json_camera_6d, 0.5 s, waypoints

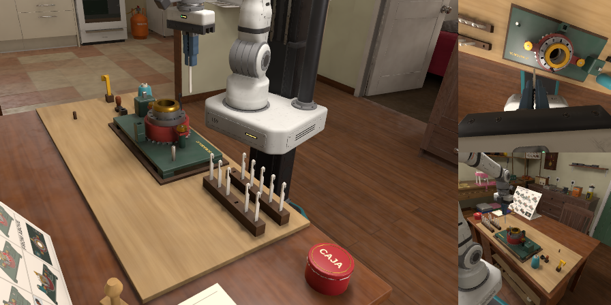R -95 -229 936, -4 87 49, -83 -30 47, 3. Camera 527, 5 -87 -49
{"arm": {"position": [-0.095, -0.229, 0.936], "rotation": [-0.557, 0.383, -0.737, -0.830, -0.301, 0.470], "gripper": 0.003}}

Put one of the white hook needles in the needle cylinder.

{"arm": {"position": [-0.143, -0.240, 1.000], "rotation": [-0.439, 0.426, -0.791, -0.897, -0.255, 0.361], "gripper": 0.000}}
